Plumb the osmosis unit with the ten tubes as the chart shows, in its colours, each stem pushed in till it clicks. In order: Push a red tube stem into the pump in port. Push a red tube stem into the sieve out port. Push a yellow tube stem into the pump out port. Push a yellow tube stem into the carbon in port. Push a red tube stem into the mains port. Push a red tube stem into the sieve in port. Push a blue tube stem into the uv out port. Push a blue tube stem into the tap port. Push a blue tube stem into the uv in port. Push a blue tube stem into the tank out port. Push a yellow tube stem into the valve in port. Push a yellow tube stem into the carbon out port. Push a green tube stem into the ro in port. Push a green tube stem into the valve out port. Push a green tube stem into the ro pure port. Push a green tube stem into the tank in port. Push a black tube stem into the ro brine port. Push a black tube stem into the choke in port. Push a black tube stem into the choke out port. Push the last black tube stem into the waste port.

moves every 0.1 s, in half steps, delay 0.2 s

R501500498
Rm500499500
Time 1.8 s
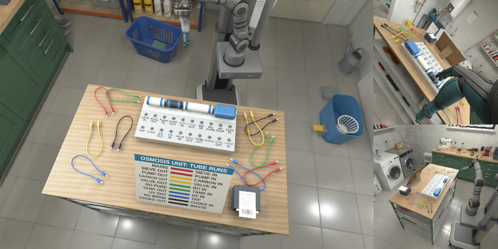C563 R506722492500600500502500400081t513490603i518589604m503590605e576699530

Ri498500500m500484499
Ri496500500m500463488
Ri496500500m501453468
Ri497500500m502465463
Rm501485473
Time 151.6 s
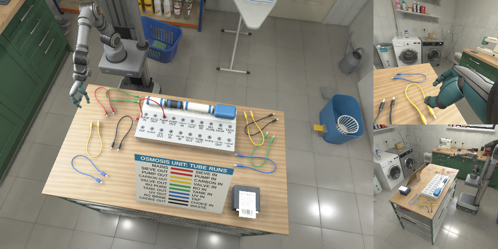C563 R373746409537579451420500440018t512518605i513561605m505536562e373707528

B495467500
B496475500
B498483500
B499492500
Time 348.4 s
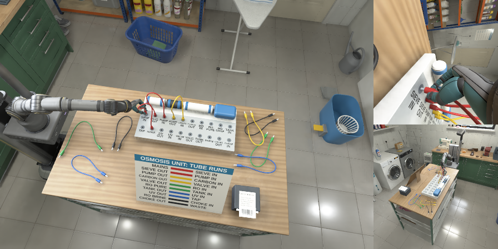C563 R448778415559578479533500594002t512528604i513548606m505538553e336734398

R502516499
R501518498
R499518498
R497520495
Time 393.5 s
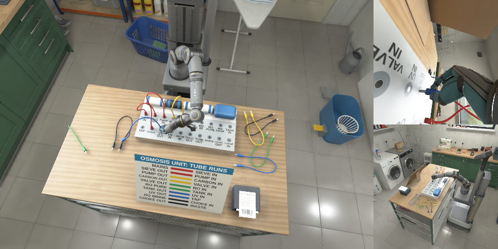C563 R473777388440570539431481430000t506531603i514548605m505538553e514725465

hold
hold
hold
Rt509519493
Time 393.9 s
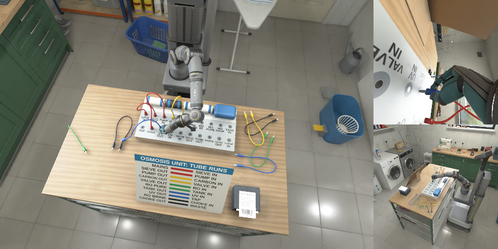C563 R473777388440570539432481430000t506531603i515548605m505538553e514725465

hold
hold
hold
hold
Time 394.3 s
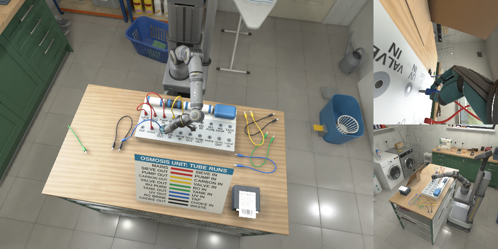C563 R473777388440570539432481430000t506531603i515548605m505538553e514725465

hold
hold
hold
hold
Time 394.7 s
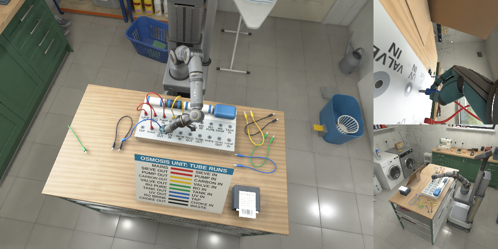C563 R473777388440570539432481430000t507531603i515548605m505538553e514725465

hold
R500498500t510519492
R500492500
R502482501
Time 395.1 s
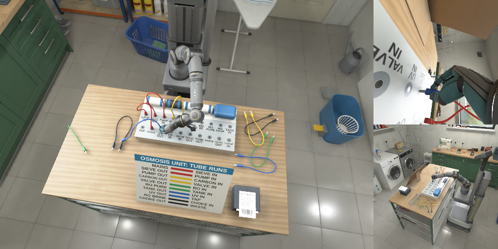C563 R473777388440570539432481430000t507531603i515548605m505538553e514725465

R504474501t508517493i502483492
R502478501t507511497i501489496
R500488500t507509498i500492497
Rt506509498
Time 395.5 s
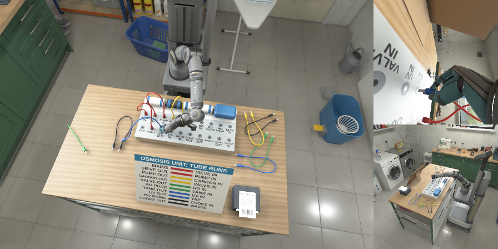C563 R474774388441570539432481430001t509530604i516548605m505538553e514724466

hold
Rt502510497
hold
hold
